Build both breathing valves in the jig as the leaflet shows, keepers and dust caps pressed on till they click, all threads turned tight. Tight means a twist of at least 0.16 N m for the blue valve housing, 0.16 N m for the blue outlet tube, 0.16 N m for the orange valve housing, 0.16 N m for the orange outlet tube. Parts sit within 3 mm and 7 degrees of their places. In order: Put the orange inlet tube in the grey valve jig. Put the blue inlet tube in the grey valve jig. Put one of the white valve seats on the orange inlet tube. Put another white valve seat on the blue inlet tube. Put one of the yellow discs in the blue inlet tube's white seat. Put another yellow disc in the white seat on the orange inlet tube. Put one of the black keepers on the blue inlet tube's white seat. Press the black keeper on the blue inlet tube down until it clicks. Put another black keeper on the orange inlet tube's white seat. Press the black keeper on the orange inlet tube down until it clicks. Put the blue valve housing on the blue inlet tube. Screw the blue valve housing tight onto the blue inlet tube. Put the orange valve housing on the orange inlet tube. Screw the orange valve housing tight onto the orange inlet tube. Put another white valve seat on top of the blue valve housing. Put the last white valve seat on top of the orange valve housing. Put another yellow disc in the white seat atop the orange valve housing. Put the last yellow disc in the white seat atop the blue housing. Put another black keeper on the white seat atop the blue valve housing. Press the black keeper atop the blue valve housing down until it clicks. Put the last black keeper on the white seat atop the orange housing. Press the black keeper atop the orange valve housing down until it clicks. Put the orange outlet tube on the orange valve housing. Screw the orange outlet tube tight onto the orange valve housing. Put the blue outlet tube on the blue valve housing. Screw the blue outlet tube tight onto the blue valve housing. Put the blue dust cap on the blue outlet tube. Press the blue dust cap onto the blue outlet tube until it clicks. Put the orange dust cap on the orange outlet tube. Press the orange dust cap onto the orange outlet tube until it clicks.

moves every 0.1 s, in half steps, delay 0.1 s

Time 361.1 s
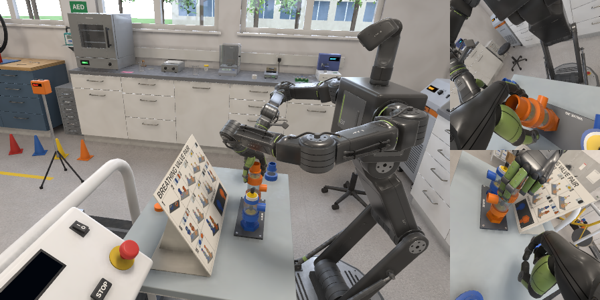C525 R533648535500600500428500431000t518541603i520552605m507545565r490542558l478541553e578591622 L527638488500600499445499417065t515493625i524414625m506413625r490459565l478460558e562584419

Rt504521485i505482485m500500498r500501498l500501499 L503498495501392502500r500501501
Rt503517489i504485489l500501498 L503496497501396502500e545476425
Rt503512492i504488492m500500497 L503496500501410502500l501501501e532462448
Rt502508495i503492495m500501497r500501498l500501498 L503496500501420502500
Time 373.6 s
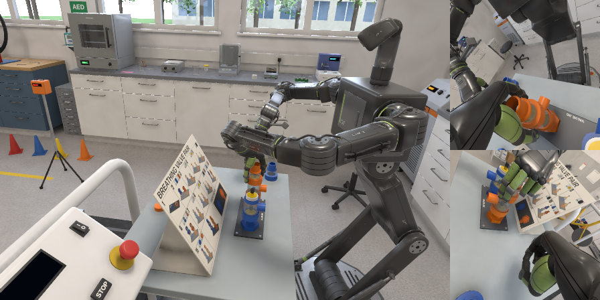C525 R533648535500600500428500431000t518542603i519552605m506545565r490542558l479541552e578591622 L528638488500600500427500431062t516492625i523415626m506415625r490459566l478461560e561584423

Rt502509494i503491494m500500497r500501498l500501498
Rt501504496i502495496m500501497r500501498l500501498 L503484497
Rt500500499i501500499r499501498 L503464497
Rt500495501i500504502m500501498r499501498 L502442499
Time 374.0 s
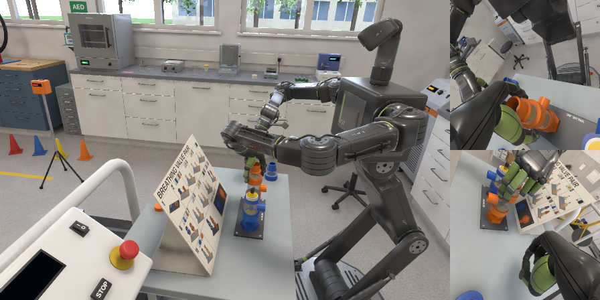C525 R533648535500600500428500431000t518541603i521552605m506545561r490543555l478542550e578591622 L528636488500600500428500431062t516492625i523415626m506415625r490459566l478461560e561583422

Rm500500502r500500501l500499501 L503428500e497458500
Rt500498501i499501501m500499505r500499504l501498503 L503432500e495462504
Rt501511494i502489493m500499506r500498505l501498504 L502450499e497478505
Rt504522485i505480484r500499503 L502472499e497486505
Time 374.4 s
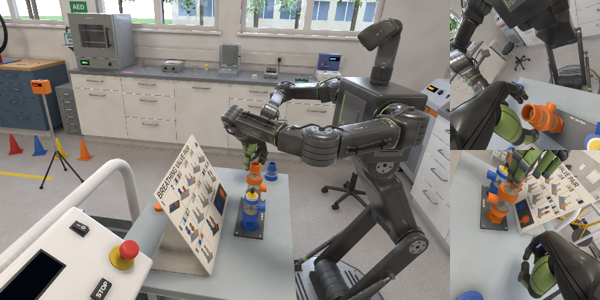C525 R533648535500600500428500431000t518538604i519555607m506545564r490543557l478541551e578591622 L528622489500600500427500431062t516492625i523415626m506415625r490459566l478461560e560576422

Rt504523483i506480483m500500499r500500499l500501500 Le498496504
Rt503518488i504484488m500500497l500501498
Rt503514491i504487491r500501498
Rt502509494i503491494m500501497r500501498l500501498
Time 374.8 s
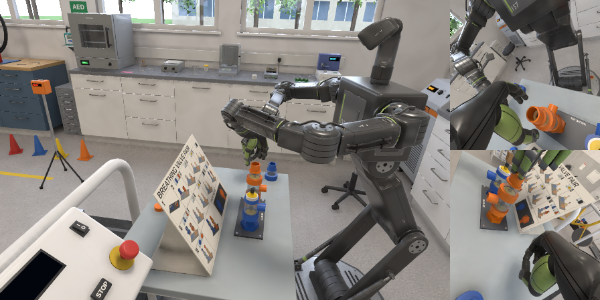C525 R533648535500600500428500431000t518542603i519552606m506545563r490542557l478541551e578591622 L528620488500600500427500431062t516492625i523415626m506415625r490459566l478461560e560575422

R502478509500502500500t501505497i502495497m500501497r500501498l500501498
R501452523500506500500t500500499i501499499r500501498 L503496497t499503500i500497500m500496500
R500434541501510502500t500495502i500503502m500501498r500501498l500501499 L504478505500496500500t499506500i500494500m500493500
R500426560501514502500t500496501i499504502m500500502r500500501l501500501 L504454515500490500500m500494500
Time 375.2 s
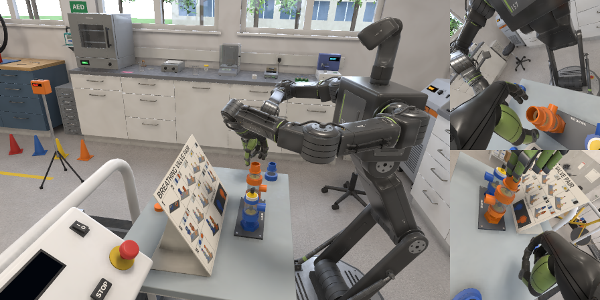C525 R532641538500600500426500433000t518541603i521552606m506546560r490544555l478542549e582587626 L528620488500600500428500431065t515493625i523413626m506413625r490459566l478461560e560575422

R499422568500516500500t500498501i499502501m500499505r500499503l501499503 L504466540501474502500
R499422571500518500500t501512493i502489493m500498506r500498505l501498504 L504500569500454503500
R499424568500518500500t503522485i504480484r500499503 L504532584500442500500
R498426567500516500500t504523482i506480482m500500499r499500500l501500500 L504546587500438500500e493506514
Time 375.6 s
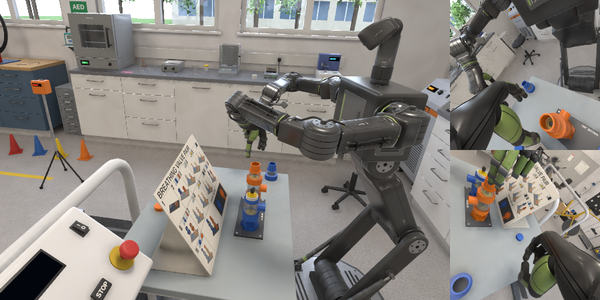C525 R532625554499600500418499443000t518541603i519552605m507544565r490542558l478541552e593578633 L528616500500600500447499415074t515498625i523409626m506409625r490459566l478461560e559574424

R497438554502514499500t504518487i505484487m500500497r500501497l500501498 L510550585501438502500e495498512
R499454537502510499500t503514491i504487491 L519550580501438502500e494498515
R502474519t502509494i503491494m500501497r500501498l500501498 L525552572501440502500e494490521
R502490506500502500500t501505497i502495497m500501497r500501498l500501498 L532554567500440503500
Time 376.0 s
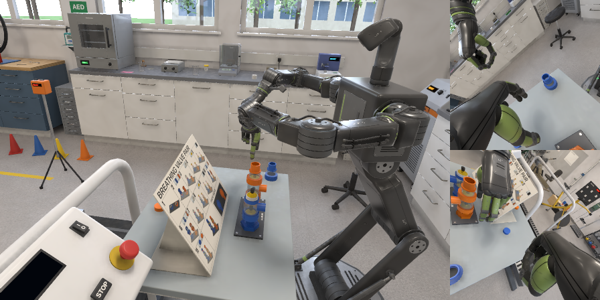C525 R531613564499600500413499451000t518542603i519552606m507544563r490543556l478542551e599576636 L531628518501600499491499400074t515498625i523409626m506409625r490459566l478461560e558573428

Rt500500499i501499499r499501498 L538550559500444503500
Rt500495501i500503501m500501498r500501498 L545544551501450502500e490490539
Ri499504502m500500502r500500501l500499501 L551546546501452502500e489540534
Rm500499505r500498503l501498503e499498498 L558550546501448502500e491570543
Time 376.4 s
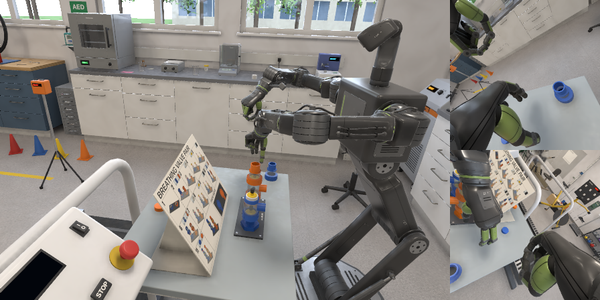C525 R531613565500600500413500452000t518539604i520554606m507546560r490544554l478543549e599576636 L539639531500600499530499405074t515498625i523409626m506409625r490459566l478461560e556573436

Rt501510495i501491495m500499506r500498505l501498504 L559550547501446502500
Rt503521487i504481486m500499504r500499503 L549538540503454503500
Rt504525482i505478481m500500501r500500501l501500501 L534526529503466503500
Rt504519486i504483486m500500497r500501497l500501498 L519514513501482502500
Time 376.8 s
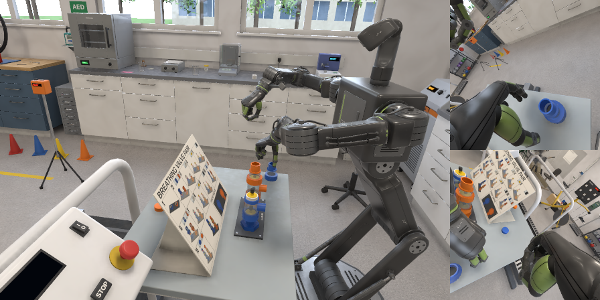C525 R531613565500600500413500451000t517542603i519552605m507544566r490542559l478541553e598576636 L551649542500600500564500423074t515498625i523409626m506409625r490459566l478461560e555586447

Rt503515490i504486490 L508502501500494500500
Rt503510493i503490493 L502498496
Rt502506496i502494496m500501497r500501498l500501498
Rt501501499i501498499r500501498
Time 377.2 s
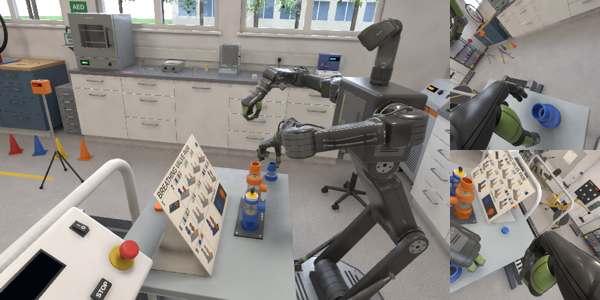C525 R531613565500600500413500451000t517542603i519552606m507544563r490543556l478542551e598576635 L551650542500600500566500425074t515498625i523409626m506409625r490459566l478461560e555587448

Rt500496501i500503501m500501497r499501498l500501498
R503498497i497504502m500500501r499500500l500500501
Rm500499504r500499503l501499503
Rt501509495i501492495m500499506r500498505l501498504
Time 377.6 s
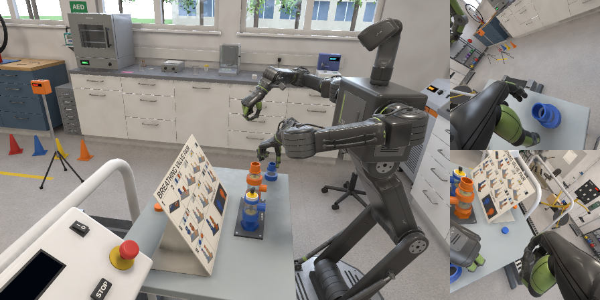C525 R531613565500600500413500451000t517539604i520555607m507545561r490544555l478542550e598576635 L551650542500600500566500425074t515498625i523409626m506409625r490459566l478461560e555587448

Rt503520487i504481486r500499503
Rt504524482i504478481m500500501l501500501
Rt504519486i502483487m500500497r500501498l500501498
Rt504515490i503486490 L508508504
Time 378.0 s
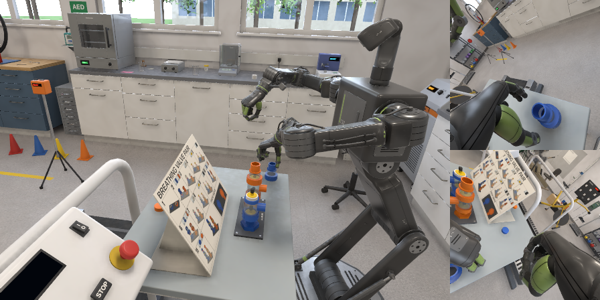C525 R531613565500600500413500451000t516542603i520552605m507544565r490542558l478541553e598576635 L551650542500600500566500425074t515498625i523409626m506409625r490459566l478461560e555586448

Rt503510493i503490493r500501498 L516524510
Rt503506496i502494496m500501497r500501498l500501498 L520538515
Rt502501499i501499499r500501498 L517542512
Rt501496501i500503501m500501497r500501498l500501498 L512542508t500497500i500504500m500505500e507528515
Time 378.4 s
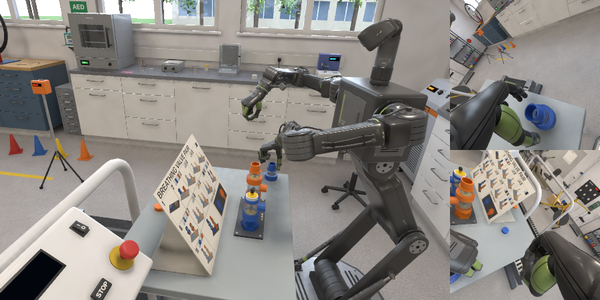C525 R531613565500600500413500451000t517542603i522551605m507545561r490544556l478542550e598576635 L554656545500600500566500425074t515498625i523409626m506409625r490459566l478461560e556592452

Ri497504502m500500501r500500499l500500501 L507540502e506522511
Rm500499504r500499502l501499503 L503538497t500497500i500504500m500505500
Rt501509495i501492495m500499506r500498504l501498504 L503534497t500497500i500503500m500503500
Rt503520487i504482486 L502522499t500497500
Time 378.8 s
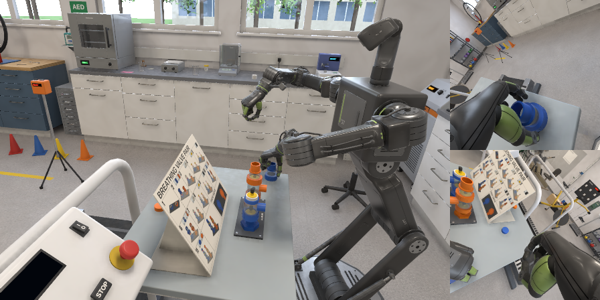C525 R531613565500600500413500451000t517538604i520555607m507545562r490543556l478542551e598575635 L555665545500600500566500425067t515495625i523413626m506414625r490459566l478461560e558598453

Rt504524482i503478481m500500501r500500501l501500501 L502510499t500501500i500499500
Rt504519486i501484488m500500497r500501498l500501498 Lt500495500i500502500m500503500r500500499l501500499
Rt504515490i503486490 Lt500498500i500501500m500500499l501500500
Rt504511493i503490493r500501498 Lt500496500i500502500m500502500
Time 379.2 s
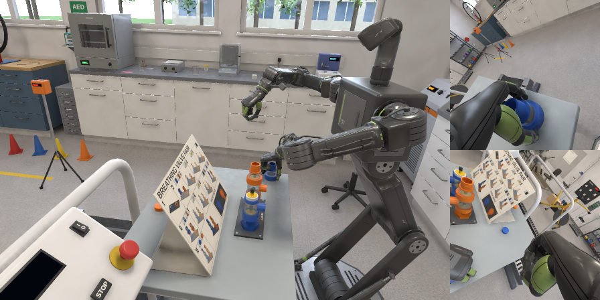C525 R531613565500600500413500451000t515542603i520551606m507544563r490543557l478542552e598575635 L555668545500600500566500425062t515492625i523415626m506416625r490459566l479461559e558599453

Rt503506496i502494496m500501497r500501498l500501498 Lt500497500i500504500m500505500
Rt502501499i501499499r499501498 Lt500496500
Rt501496501i499503501m500501497r499501498l500501498 Li500504500m500505500
Rt500496501i497504502m500500501r499500500l500500501 Lt500501500i500505500m500501500
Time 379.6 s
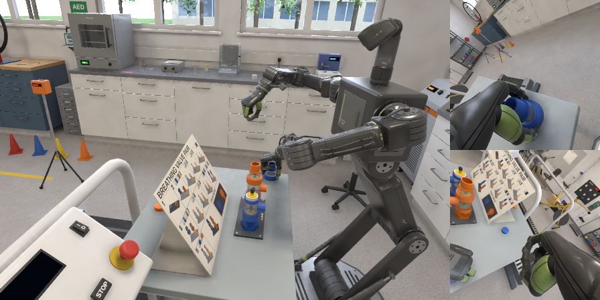C525 R531613565500600500413500451000t517541604i522551606m507545560r490544555l478543549e598575635 L555668545500600500566500425055t515489625i523419626m506420625r490459566l479461559e558599453

Rm500499504r500499503l501499503 Li500505500
Rt502509495i501492495m500499507r500498504l501498504 Li500501500
Rt504520487i504482486m500499505 Lt501490499i500502499m500504499l500500499
Rt505524482i504479481m500500501l501500501 Lt501481498i500505499m500508498r500500497l500500497
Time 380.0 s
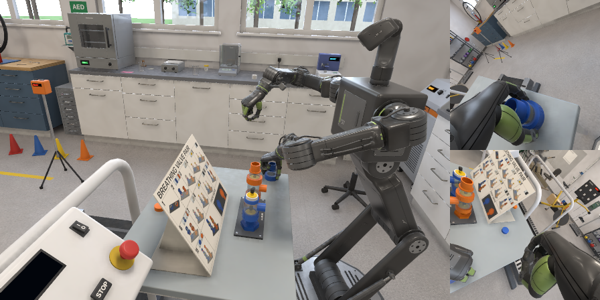C525 R531613565500600500413500451000t517541603i522551605m507544565r490542558l478541552e598575635 L555668545500600500566500425055t515491625i524421626m506421625r490459566l479461559e558599453

Rt504519486i503483487m500500497r500501498l500501498 Lt501478497i499509499m500510498
Rt504515490i504487490 Li499510499r500500497
Rt503510493i503490493m500500497 Lt502479497i499512499m500512498r500500497l501499498
Rt502506496i502494496m500501497r500501498l500501498 Ll501499498
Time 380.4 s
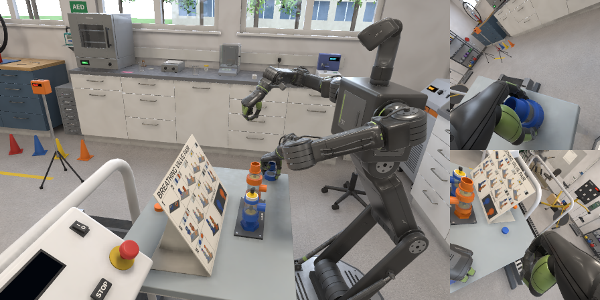C525 R531613565500600500413500451000t516542603i519551606m507544563r490543556l478542551e598575635 L555668545500600500566500425051t515487624i524421625m506422625r490460563l479461556e558599453

Rt502501499i502499499r500501498 Lr500500497l501499498
Rt501496501i500503502m500501497r500501498l500501498 Lr500500497l500500498
Rt500496501i497505502m500500501r500499500l501500501 L503484497
Ri498503501m500499504r500499503l501498503 L503460497r500499497l500500498
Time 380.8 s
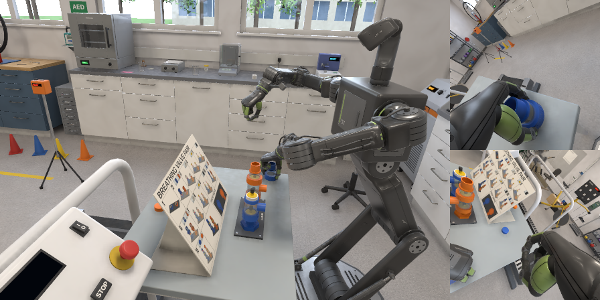C525 R531613565500600500413500451000t517540604i521553607m507546560r490544554l477543549e598575635 L555667545500600500566500425050t515487624i524422626m507423626r490460559l479460554e558598453

Rt501509495i501492494m500499506r500498504l501498504 L502434499e487456497
Rt503520487i503481486 L502412499e486442499
R503496497t504524482i502478482m500500501r500500501l501500501 L497398497r499499499l500499499e486432493
Rt504519487i500485490m500500497r500501497l500501498 L494394492
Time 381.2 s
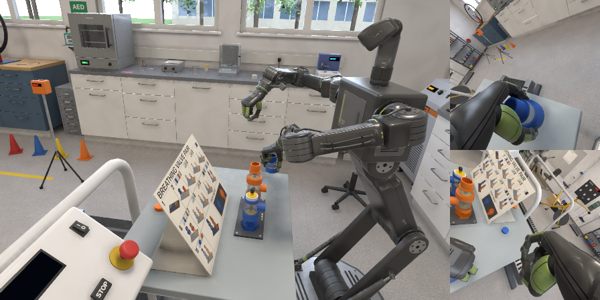C525 R531613565500600500413500451000t516542603i522551605m507544565r490542558l478541553e598575635 L555652545500600500566500425050t515487624i524422626m507423626r490459557l479460552e555586451

Rt504515490i502487491r500501497 L482400481500498500500
Rt505511493i503490493 L466410468500496500500r500499499l500499499
Rt504506496i502494496m500501497r500501498l500501498 L450424455500496500500
Rt503502498i501498498r500501498 L439440447500496500500
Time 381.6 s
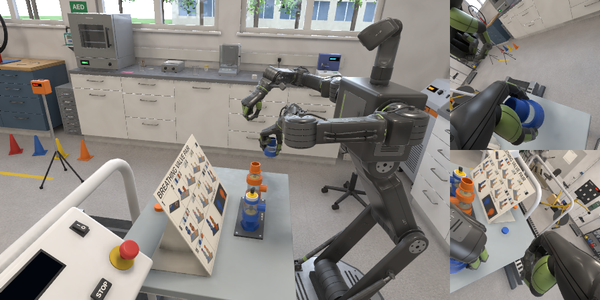C525 R531613565500600500413500451000t515542604i519551606m507544562r490543556l478542551e598575635 L549631540499600500567500426050t515487624i524422626m507423626r490458556l478458551e555575444

Rt502497501i500503501m500501497r500501498l500501498 L434450438500494500500e510464443
Rt500497501i497504502m500500502r500500501l501500501 L436458431500492500500
Rm500499505r500499503l501499503 L442462423500494500500
Rt501504498i500496498m500499506r500498505l501498504 L452464416500494500500
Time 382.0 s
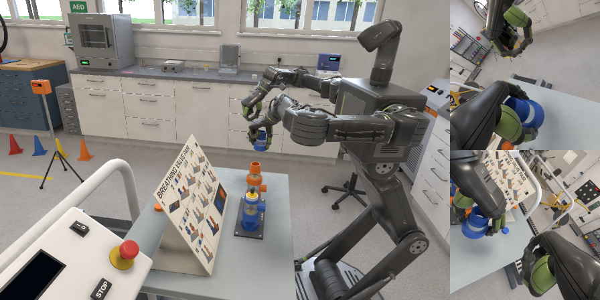C525 R531613565500600500413500451000t517539604i520554607m507545562r490543555l478542550e598576635 L533620524500600500571500429050t515487624i524422626m507423626r490457556l478458551e558569429

Rt503515491i503486490m500499505l501498503 L464468408500494500500
Rt505524483i505478482m500500502r500500501 L474472402500494500500
Rt504521484i505481484m500501498r500501498l500501499 L483476400500494500500e539488424
Rt504517488i505484488m500500497l500501498 L487476399500494500500
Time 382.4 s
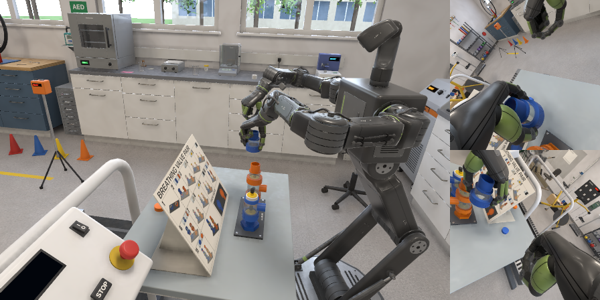C525 R531613564500600500413500451000t517542604i519552606m507544566r490542559l479540553e598576635 L527615506500600500574500432050t515487624i524422626m507423626r490457556l478458551e565567412

Rt503513491i504488491m500500497r500501498 L490476400500494500500
Rt502509494i503491494m500500497r499501498l500501498 L489478398499494498500
Rt501504497i502496497r499501498l500501498 L489478398499494498500
Rt501499500i501500500m500501497r500501498 L489478398500494500500e554498446
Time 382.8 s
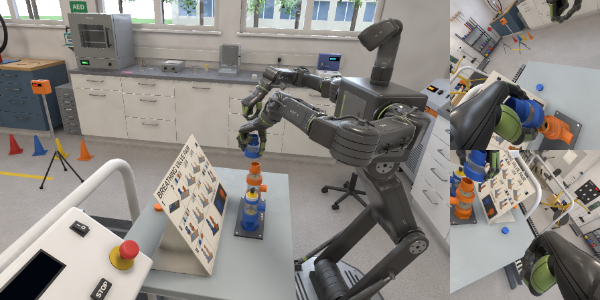C525 R531613564500600500413500451000t517542604i519552606m507545562r490543556l478542551e599576636 L524610484500600500577500436050t515487624i524422626m507423626r490457556l478458551e577567397

Rt501496501i501503501m500501499r500501498 L490486400500494500500e555498450
Rt500496501m500500502r500499501l501499502 L490500400500494500500
Rm500499505r500498503l501499503 L492526411500494500500
Rt502510494i501491494m499499506r500498505l501498504 L493558431
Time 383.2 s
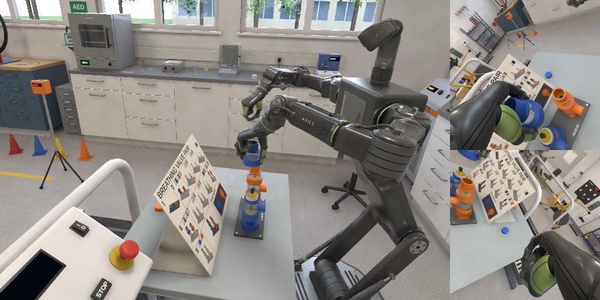C525 R531613564500600500413500451000t517538604i520554607m507545562r490543555l478542550e599576636 L521609462499600500579501439050t515487624i524422626m507423626r490457556l478458551e589569386

Rt504521486i504481486r500499503 L496572457499498498500
Rt505524482i506479482m499500500r500501500l500500501 L500562482
Rt504519486i505483487m500500497r500501497l500501498 L502540496
Rt503515489i504486490 L503516500
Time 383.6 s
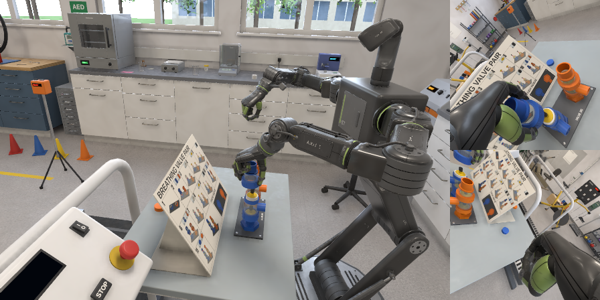C525 R531613564500600500413500451000t518542603i519552605m506544566r490542558l478541553e598576636 L520623454501600500580500440050t515487624i524422626m507423626r490457556l478458551e592574384

Rt502511492i503490493m501500497r500501498l500501498
Rt501506495i502494496m500501497r500501498l500501498
Rt500501498i501499499r500501498
Rt500496501i500503502m500501497r499501498l500501498 L503498500t503478497i498511498m499511497
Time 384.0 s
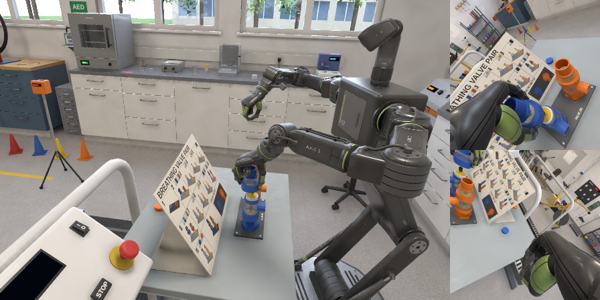C525 R531613564500600500413500451000t518541603i522551605m506545561r490544555l478542550e599576636 L520624454500600500580500441050t515487624i524422626m507423626r490457556l478458551e592574384

Rt499496501i497504502m500500501r499500500l501500500 L504500502
Rm500499504r500499503l501499502 L509506508
Rt501509495i500492494m500499506r500498504l501498504 L514514514500498503500
Rt503520487i504482486 L514518514
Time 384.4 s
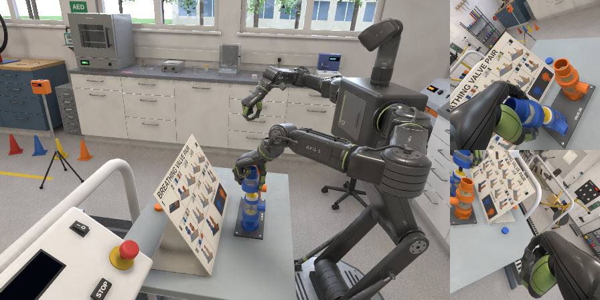C525 R531613564500600500413500451000t517538604i520555607m506545563r490543556l478542551e599576636 L521626455500600500580500441050t516488625i523422625m506423625r490457556l478458551e592575384

Rt505525482i506478482m500500501r500500501l500500501 L510518510
Rt504519487i505483487m500500497r500501498l500501498 L507524505e494504505
Rt503515490i504486490 L504530502e495504504
Rt502511493i503490493r500501498l500501498 L502522499t500478496m501510497
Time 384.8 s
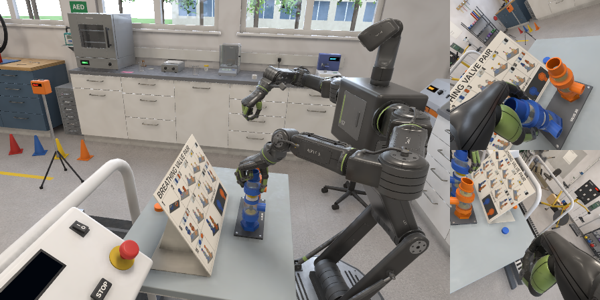C525 R531613564500600500413500451000t517542603i519552606m506544564r490543557l478541552e599575636 L523631457499600499581500441050t516488625i523422625m506423625r490457556l478458551e591576385

Rt501506496i502494496m500501497r500501498l500501498 L502512499
Rt501502499i502498499r500501498 L502510499
Rt500497501i500503501m500501497r500501498l500501498 L503512500
Rt499496501i497504502m500500501r499500500l501500501 L503512500
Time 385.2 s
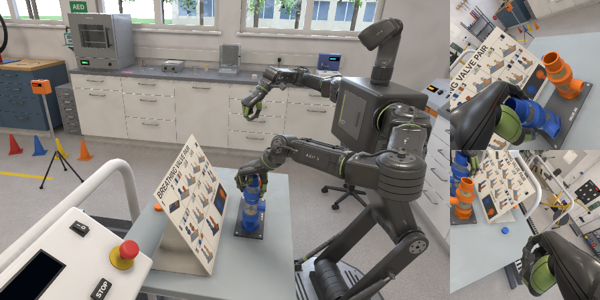C525 R531613564500600500413500451000t518541604i522551606m506545560r490544555l478543549e599575636 L522635457499600500581500441050t515488624i523422625m506423625r490457556l478458551e591578385

Rm500499504r500499503l501499503 L502510499498500501500
Rt501509495i500491495m500499506r500498504l501498504 L502506499
Rt504520487i504481486
Rt505524482i506478481m500500501l501500501
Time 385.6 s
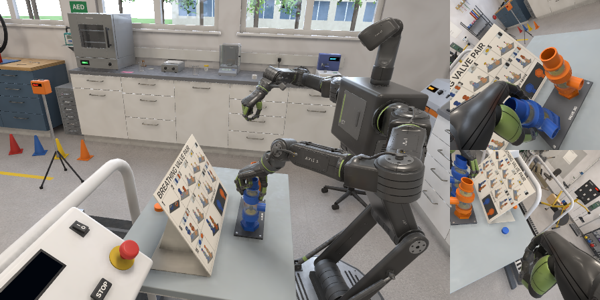C525 R531613564500600500413500451000t517541603i520552606m507544564r490542558l478541552e599575636 L522637458499600499581501441050t515488624i523422625m507423625r490457556l478458551e591578385

R502498499t504519486i505483486m500500497r500501498l500501498
Rt503515490i504486490 L502498499500506500500
Rt502511493i503490493r500501498 L502500499500532500500
Rt501506496i502494496m500501497r500501498l500501498 L501500502500558500500
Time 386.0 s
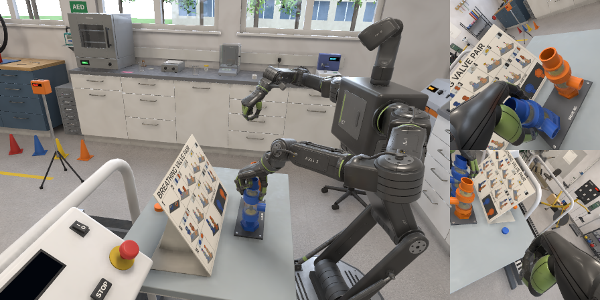C525 R531613564500600500413500451000t517542603i519552606m507544562r490543556l478542551e598575636 L522637458499600499578500437050t515488624i523422625m507423625r490457556l478458551e591578385

Rt501501499i502498499r500501498 L501498502500570500500
Rt500496501i500503501m500501497r500501498l500501498 L501498502500576500500e478526518
Ri497504502m500500502r499500500l500500501 L501498502500580500500
Rm500499505r500499503l501498503 L501500502500586500500
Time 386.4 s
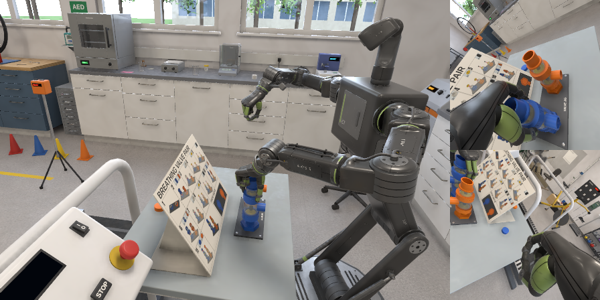C525 R531613564500600500413500451000t517539604i521554607m507545560r490544554l477543549e598575636 L522637458499600500528500404050t515488624i523422625m507423625r490457556l478458551e586582389

Rt501507496i501493496m500499506r500498504l501498504 L501498502500594500500
Rt503518488i503483487m500499504 L503498503500598500500
Rt504525482i504478481m500500501 L503498503500598500500
Rt504520486i503483487m500500497r500501498l500501498 L504498502500598500500e436490573
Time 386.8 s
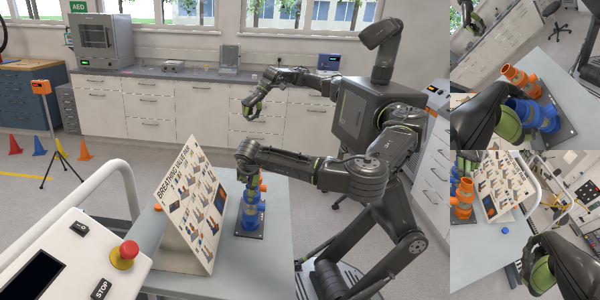C525 R531613564500600500413500451000t517541603i521551605m507544566r490542558l478541553e599575636 L522637459499600501467500406050t515488624i523422625m507423625r490457556l478458551e574586401

Rt504516489i503485489 L504498502498596501500t500481498i500509499m500509498
Rt503512492i503489492 L503498500498566501500t500492500i500504500m500504500
Rt503507495i502493495m500501497r500501498l500501498 L502498499498528501500t500501500i500499500m500499500
Rt502502498i502497498r500501498 Lt500503500i499497500m500497500
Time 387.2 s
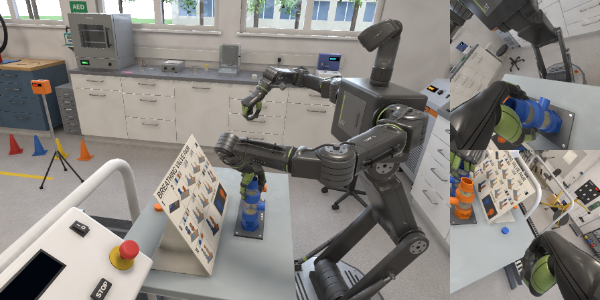C525 R531613565500600500413500451000t516542604i519551606m507544562r490543556l478542551e598576636 L523637459499600502421500438052t515489625i524422625m507423626r490457556l478458551e566584411

Rt502497501i501502501m500501497r500501498l500501498 Lt500504500i499495500m500495500
Rt501496501i500504502m500500501l501500500 L503498497t500505500i500493500m500491500r500500503l500501503
Rm500499504r500499502l501499503 Lt500503500m500493500r500501504
Rt501507496i501494496m500499506r500498504l501498504 Lt500501500m500496500r500502507l501502506
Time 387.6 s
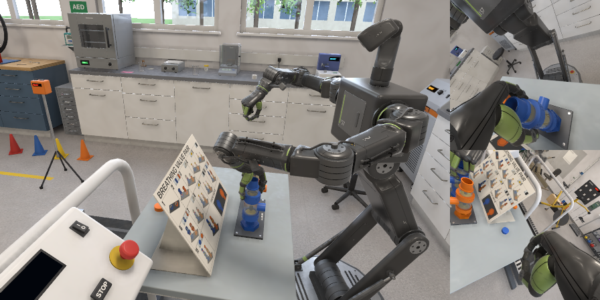C525 R531613564500600500413500451000t517539604i520554607m507545560r490544554l478543549e599576636 L523637459499600501421500439063t515493625i523415626m507416625r490458557l478459552e566584411

Rt503518488i504483487r500498504l501498504 Lt500499500l500501504
Rt505525482i505477481m500500501r500500501l500499501 Lr500500504l500500503
Rt504520486i503482486m500500497r499501498l500501498 L502498499500496500500r500500502l500500502
Rt504516489i504485489l500501498 L502498499500464500500r500500502e518500475
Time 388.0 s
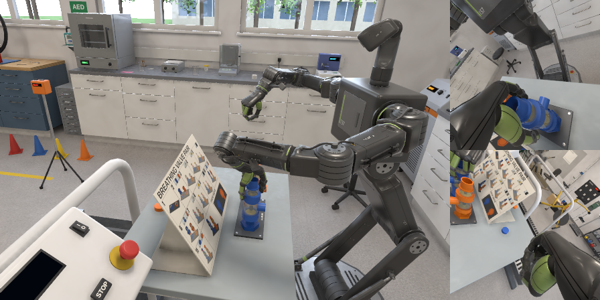C525 R531613564500600500413500451000t517542603i519551606m507544564r490543557l478541552e599576636 L523637459499600501422500438065t515493624i523414625m507413625r490459564l478460557e566584411

Rt503512492i503489492r500501498l500501498 L502498496502420499500
Rt502507495i502493495m500501497r500501498l500501498 L502498493502396499500r500500502l501500501e560502422
Rt502503498i502498498r500501498 L502500493502392499500
Rt501498501i501502501m500501497r500501498l500501498 L502498496500390500500e565486431
